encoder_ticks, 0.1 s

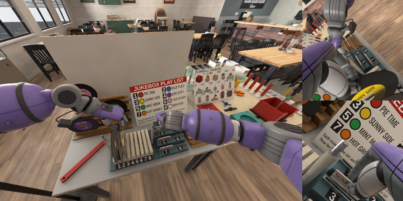R joints 82 31 -92 105 26 -64 59, 485 -18 129, 8 -12 -99, 89 46 2, 0, tips 15 39 124, 21 53 125, 4 52 125, -13 48 122. L joints 90 75 -83 125 102 -48 -36, 369 174 254, 1 -6 -100, -25 97 -6, 0, tips 16 -39 124, 22 -52 125, 4 -51 124, -13 -48 122. Torso joints 484. Base. Head 6 42. Camera 142 9 641, 73 8 -67, 11 -99 0
2977,2395,997,3243,2339,1315,2714,0,15,39,124,21,53,125,4,52,125,-13,48,122,3071,2906,1104,3465,3207,1500,1643,0,16,-39,124,22,-52,125,4,-51,124,-13,-48,122,484,0,0,2048,2118,2530

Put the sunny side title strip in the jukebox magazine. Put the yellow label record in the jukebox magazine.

2976,2396,997,3243,2339,1315,2714,0,14,53,119,20,45,122,4,50,124,-12,45,121,3063,2905,1101,3464,3199,1509,1640,0,16,-52,119,21,-43,121,4,-49,123,-12,-46,121,484,0,0,2048,2117,2529
